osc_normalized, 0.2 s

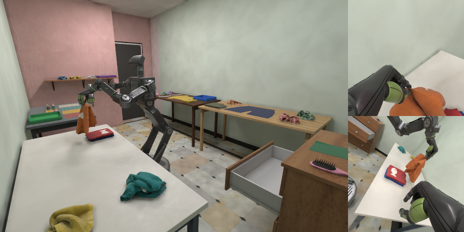R 461 -296 1006, 6 16 -99, 26 95 17, 9, tips 15 30 124, 15 64 125, 7 43 74, -10 40 66, -22 39 59. L 612 69 1100, 27 0 -96, -96 0 -27, 0, tips 13 -40 124, 21 -51 126, 1 -51 125, -13 -47 122, -27 -49 110. Base. Camera 844 1640 1370, -58 -77 -27, -79 61 -2

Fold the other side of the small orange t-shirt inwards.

[-0.005, -0.009, 0.000, 0.000, 0.000, 0.000, 0.81, 0.000, 0.000, 0.000, 0.000, 0.000, 0.000, 0.000, 0.000, 0.000, 0.000, 0.000, 0.000, 0.000, 0.000, 0.000, -0.006, -0.009, 0.004, 0.000, 0.000, 0.000, 0.99, 0.000, 0.000, 0.000, 0.000, 0.000, 0.000, 0.000, 0.000, 0.000, 0.000, 0.000, 0.000, 0.000, 0.000, 0.000, 0.000, 0.000, 0.000]
